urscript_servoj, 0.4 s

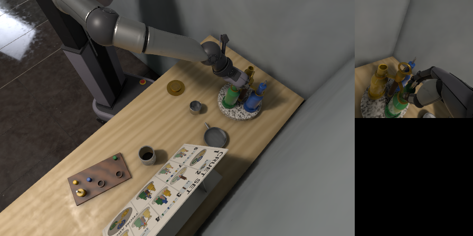R joints 108 37 49 71 92 28 -118, 676 -176 181, 11 33 -94, 97 -26 2, 18, tips 13 23 104, 20 53 105, 6 54 104, -8 36 47. Torso joints 832. Base. Camera 614 -680 873, -13 40 -91, 95 32 0
servoj([1.8807, 0.6394, 0.8539, 1.2423, 1.6140, 0.4823, -2.0573])
rq_move(199)
set_thumb([0.013, 0.023, 0.104])
set_index([0.020, 0.053, 0.105])
set_middle([0.006, 0.054, 0.104])
set_ring([-0.008, 0.036, 0.047])
set_torso([0.832])
set_base([0.000, 0.000, 0.0000])

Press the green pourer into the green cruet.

servoj([1.9127, 0.6496, 0.8537, 1.2695, 1.6160, 0.5116, -2.0540])
rq_move(244)
set_thumb([0.014, 0.047, 0.095])
set_index([0.018, 0.041, 0.101])
set_middle([0.005, 0.042, 0.100])
set_base([0.000, 0.000, 0.0002])
